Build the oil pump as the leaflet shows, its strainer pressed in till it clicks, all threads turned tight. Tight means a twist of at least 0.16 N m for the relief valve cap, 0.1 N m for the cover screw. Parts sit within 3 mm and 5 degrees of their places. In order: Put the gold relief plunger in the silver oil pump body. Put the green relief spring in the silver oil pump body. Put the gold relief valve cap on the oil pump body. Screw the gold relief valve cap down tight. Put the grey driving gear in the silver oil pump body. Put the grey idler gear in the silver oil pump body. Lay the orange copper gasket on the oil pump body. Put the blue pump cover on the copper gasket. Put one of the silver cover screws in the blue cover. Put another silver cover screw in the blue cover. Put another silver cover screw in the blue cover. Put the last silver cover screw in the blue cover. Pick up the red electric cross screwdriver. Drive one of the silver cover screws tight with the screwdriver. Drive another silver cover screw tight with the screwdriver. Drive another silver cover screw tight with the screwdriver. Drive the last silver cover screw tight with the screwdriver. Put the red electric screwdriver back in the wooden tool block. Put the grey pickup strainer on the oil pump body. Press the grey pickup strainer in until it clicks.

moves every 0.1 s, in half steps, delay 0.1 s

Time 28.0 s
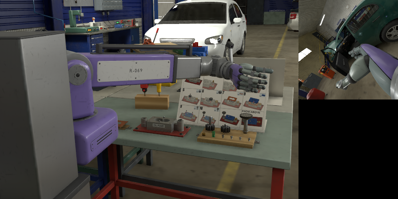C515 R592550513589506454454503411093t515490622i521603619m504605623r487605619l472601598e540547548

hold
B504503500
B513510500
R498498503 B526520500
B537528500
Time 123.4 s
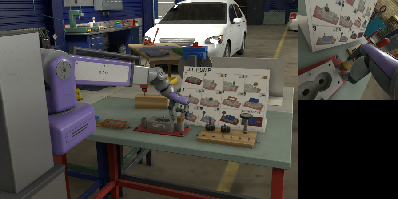C515 R533618615499600499599501512022t515519622i515577623m507535582r491530573l482531565e491562590

Ri500499500m499501503r500501503l500501503
Rr500501503
Rt500503500i500493500r500501503l500501505
R500500500t500504500i500491500m500501501
R500500500501500503500t500504500i500491499
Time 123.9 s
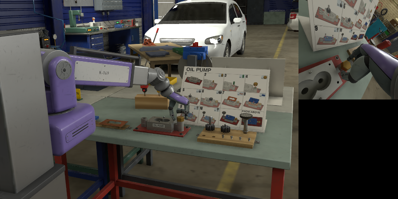C515 R533618615500600500599500513020t515520622i515574623m506536586r491531577l482532568e490562588

R500502500t500504500i501493499
Rt500504500i500499500
Rt500504500i500502500r500500499
Rt500504500
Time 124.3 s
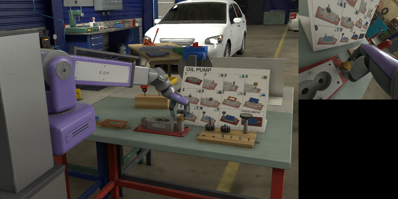C515 R533618615499600500599501513012t515525622i515568623m506536587r491531579l482533571e491562588

Rt500501500i500499500
Rt501507498i501491499m500499498r500500498l501500499
Rt501513496i502484497m500498496r500499496l501499496
Rt502518494i503480496m500498496l502499496
Rm500498496r500499496l502499496
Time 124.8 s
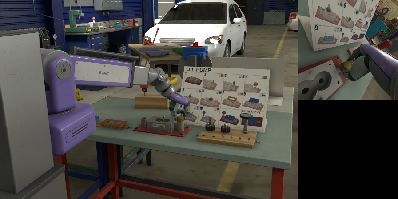C515 R533618615499600500599501513009t515527622i515568623m506536585r491531577l482532569e491562588

R498498499t502518494m500498496r500499496l502499496
R498498499500502500500m500498496r500499496l501499496
R498498499500510500500m501499496r500499496l501499496
R498498499500520500500m501499496r500499496l500499496
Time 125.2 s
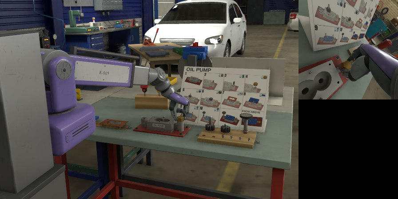C515 R533618615499600500599501513007t515527622i515567623m506533580r492530573l484531563e491562588

R498498499500528500500m500499496r500499496
R498498499500530500500m500499496r500499496l500500498
R498498499498530499500t504518494m500499496r500499496l500501498
R498498499500528500500
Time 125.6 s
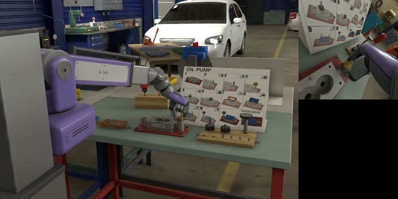C515 R533618615499600501600501498007t513528622i516567623m507532575r492529569l483530559e491562592

R498498499500528500500t506518494m500500497r500500496l500501498
R498498499500528500500
R498498499499524502500
R498498499499516502500t508518494m500501498r500501498
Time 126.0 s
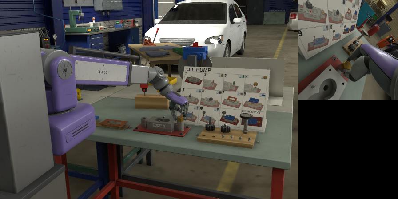C515 R533618615500600501598500480006t511528622i517567623m507532572r492528565l483531557e491562597

R498498499500500500500
Rt510518494
hold
hold
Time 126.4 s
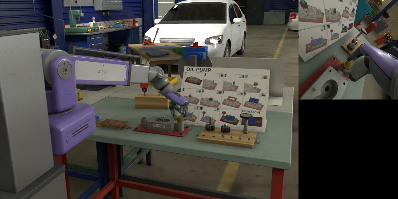C515 R533618615500600501597500476007t512528622i517567623m507533570r492529564l483531556e491562598

hold
Rt510517494i501483496
Rt505508498i500492499
R498496499t499500500i501500500r500499500
Rt500499500i500501500r500499500
R499496497500496500500t500499500r500500499
R499496497498476499500i499500500r500501500
R501498496498456499500t500498500i500501500
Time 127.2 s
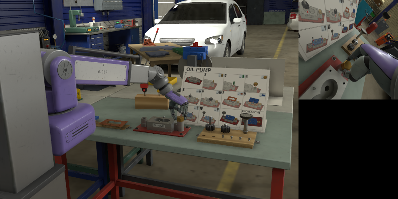C515 R533618615500600500598500478010t512526622i517569623m507533570r492528564l483531556e491562598

R499498497500462500500t500495500i500505500m500500502r500500501l500500502
Rt502493500i500508500m500500506r499501506l500500506
Ri499506500m500500509r499501507l500500509
R501500498500500500500t503497500i499502499m499502511r500501505l500500506
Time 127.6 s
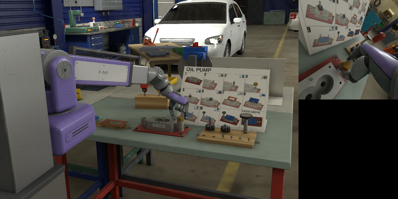C515 R533618615500600500600500498018t513521622i516575623m507533574r492529568l483531560e490562592

Rt502500500m499503509r500501503l500501507
Rt501504500i499491499m499503508r500501506l499501507
Rt500506500i499497500m500502505
R501498498500498500500t500505500l500501504
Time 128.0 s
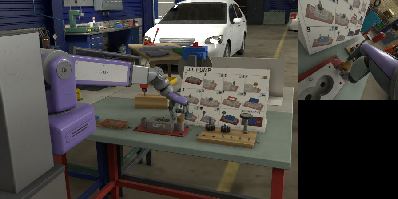C515 R533618615500600500600500498017t515521622i515572623m506535585r492531576l482532568e490562592

R501500498t500504500i500499500
Rt500503500i500497500
Rt500504500
Rt500499500i500498500
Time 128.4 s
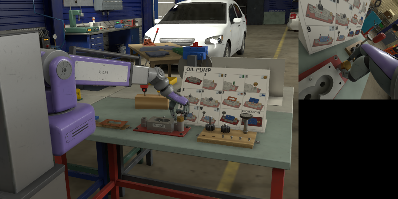C515 R533618615500600500600500499012t515525622i515570623m506536587r492531578l482532570e490562592

Ri500497500
hold
Rt500501500i500499500
Rt501508498i501494499m500500499r500500498l500500499
